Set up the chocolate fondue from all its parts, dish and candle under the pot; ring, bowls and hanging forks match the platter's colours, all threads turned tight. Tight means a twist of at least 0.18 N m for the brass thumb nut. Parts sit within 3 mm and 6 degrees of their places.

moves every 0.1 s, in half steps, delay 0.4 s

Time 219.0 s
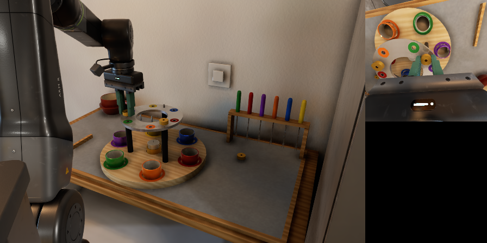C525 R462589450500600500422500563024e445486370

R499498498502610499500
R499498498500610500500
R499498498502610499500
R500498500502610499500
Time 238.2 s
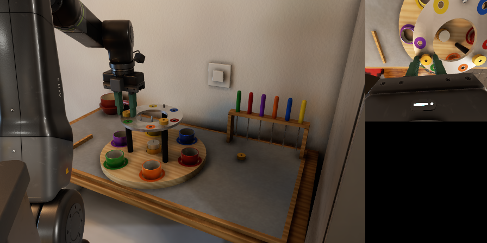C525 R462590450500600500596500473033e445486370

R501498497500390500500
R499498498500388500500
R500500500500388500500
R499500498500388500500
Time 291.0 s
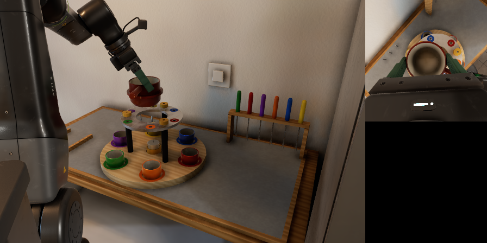C525 R479569455548587514528500404093e444484362

R499518498500500500500
hold
hold
hold
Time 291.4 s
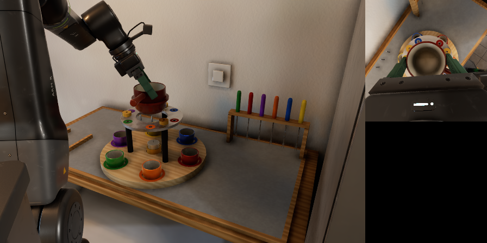C525 R482574451549586510522499402093e444484362

R499504498
R499514498
R499518498
R499520498
R497528499
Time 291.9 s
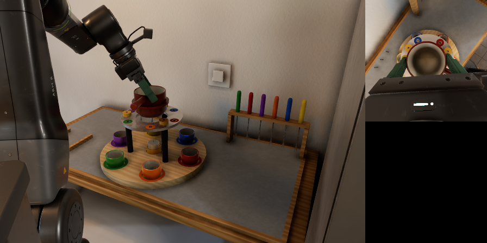C525 R482574451549587511522500402093e444484363

R499536498
R499532498
R499520496
R499506496
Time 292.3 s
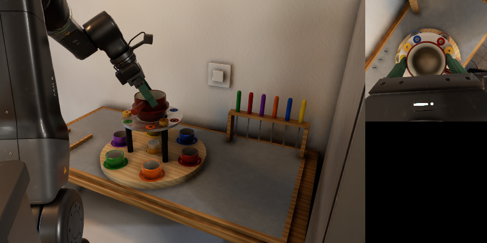C525 R482579451549587511522500402093e444485366

hold
hold
R499496498500506500500
R499494496500514500500
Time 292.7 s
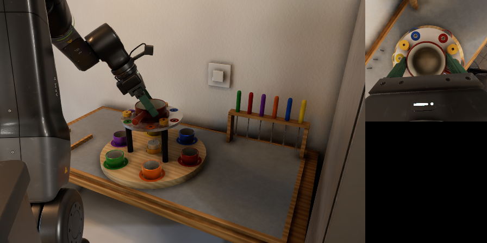C525 R482585451549586511522500402093e444486368

R499496498500516500500
R499500498500512500500
R499502498500506500500
hold
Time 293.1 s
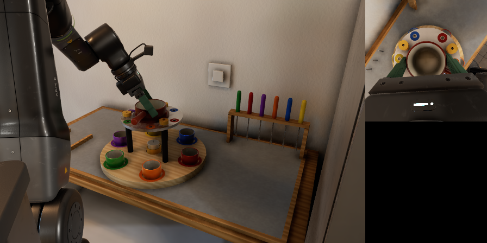C525 R482585451549587508517500401093e444486369

hold
R499502498500502500510
hold
hold
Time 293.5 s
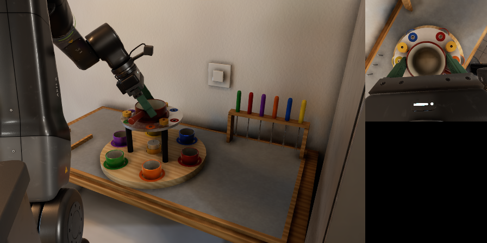C525 R482585451550586505512500401093e443486371

hold
R499500498
hold
hold
hold
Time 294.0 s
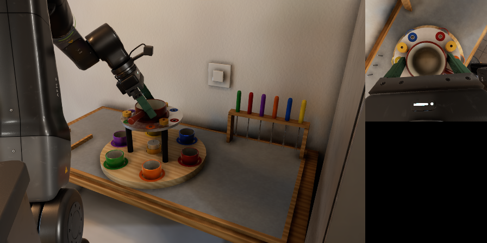C525 R482586451550586505511500401103e443486371

R499482498
R501464497
R502460499500498500500
R507466502501496502500
R530476510500488504500
R555486519498478507500
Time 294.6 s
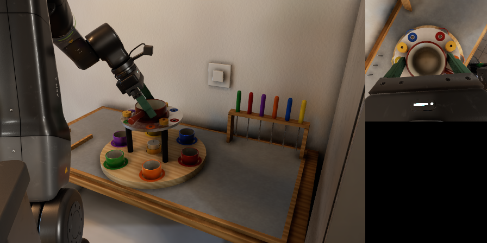C525 R482583451550586505511499401103e444486369

R572494525497470510500
R582494528496466512500
R584494529496466512500
R584494529495464510500
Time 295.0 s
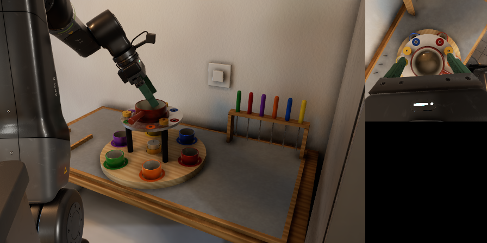C525 R485577452548587507516500401103e445485367

R584496529495464510500
R584496529495464509500
R584496527493464509500
R584496527491464510500
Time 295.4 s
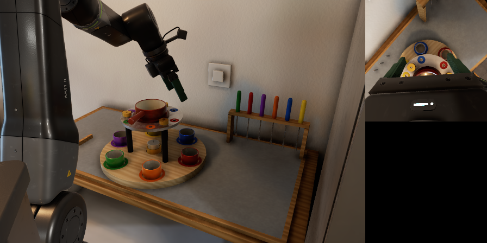C525 R505576459536592516542500409103e453487372

R584496527492464507500
R583496525492464507500
R582496524490466508500
R578498523490468506500
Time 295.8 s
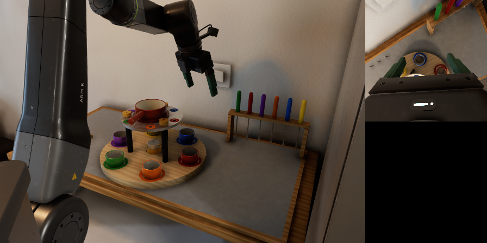C525 R521575465524595520563500422103e461491379

R559498518493474503500
R539496511496482501500
R516496502
R504498499500498500500
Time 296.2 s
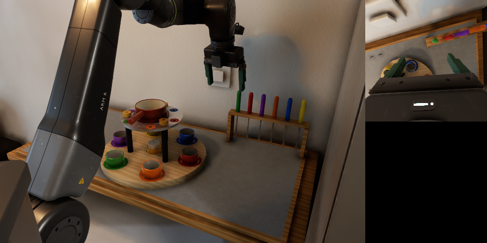C525 R541575472512598518582500442103e475500391

hold
hold
R499514498500500500460
R499534498500500500460
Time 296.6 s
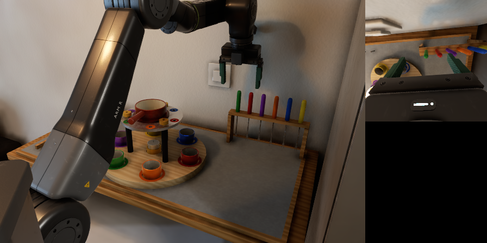C525 R550575475508598515589500454103e483508397

R499552498500500500460
R497558499
R497552497502502499460
R489546500501500502465
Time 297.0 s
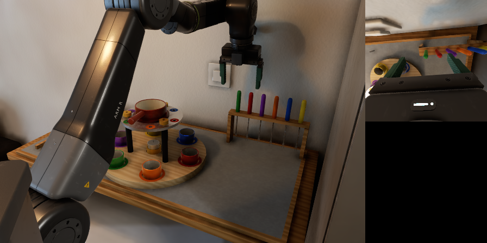C525 R551577475508599515589500455103e484508398

R490528502
hold
hold
hold
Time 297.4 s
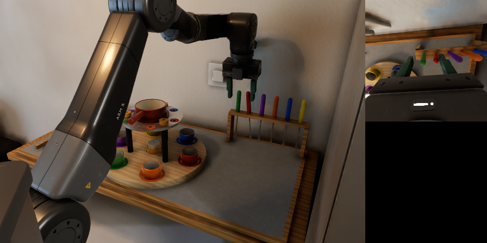C525 R552587474509598515589499454064e485509399

hold
hold
hold
R471520514
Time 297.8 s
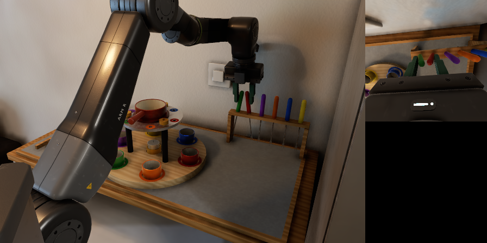C525 R554589473511598515589497454039e485509399

hold
R471520514502498510500
hold
hold
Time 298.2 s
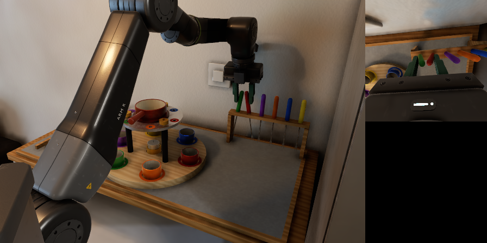C525 R554589473512598515589496454038e485509399

hold
hold
R471520514
hold
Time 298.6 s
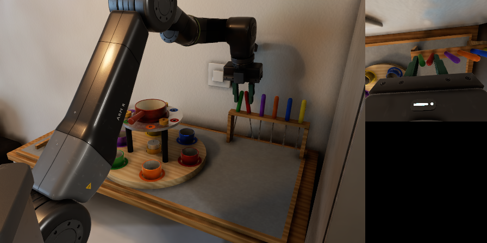C525 R554589473513598515589495454038e484509399

hold
hold
hold
hold
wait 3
